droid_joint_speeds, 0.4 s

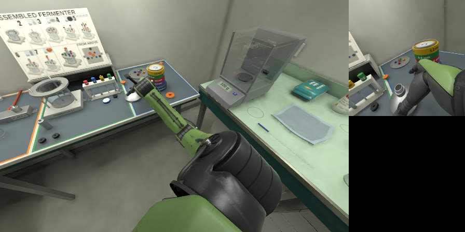R joints 28 26 101 -75 90, 663 -359 89, 73 23 -64, 30 -95 0, 77, tips 14 -15 122, 16 109 123, 6 46 82, -11 42 79. Torso joints 625. Base. Camera 101 -60 517, 43 -50 -75, -76 -65 0

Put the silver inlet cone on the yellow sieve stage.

[0.02, -0.02, -0.05, 0.03, -0.02, 0.32, -0.001, 0.018, 0.003, 0.000, -0.020, 0.004, -0.001, -0.003, -0.007, 0.000, 0.000, -0.007, 0.000, 0.000, 0.000, 0.000]
